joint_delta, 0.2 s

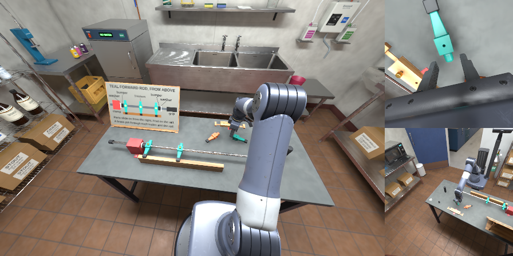R joints 2 47 75 0 58 -72, 576 -17 898, 0 0 -100, -94 35 0, 44. Torso joints 502. Base. Head 8 48. Camera 19 164 1526, 66 9 -74, 14 -99 0

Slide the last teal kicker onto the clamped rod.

R500514505500481501500 B500500500
